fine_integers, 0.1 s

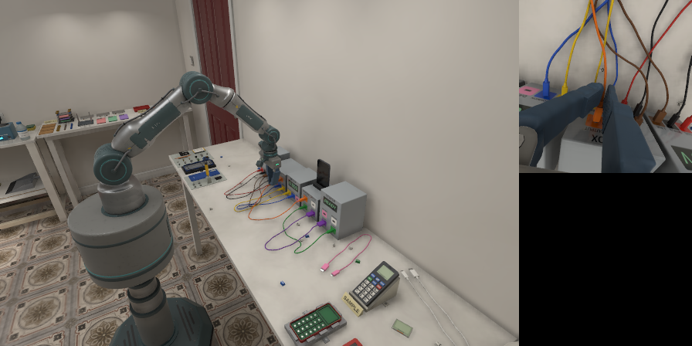R 671 -50 66, 3 0 -100, 5 100 0, 6. Base. Camera 39 -1110 776, 42 78 -47, 87 -49 -5
67056,-4968,6574,842,31071,2,583,0,0,0

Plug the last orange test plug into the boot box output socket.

67858,-5024,6733,842,31061,-8,790,-11,0,-1
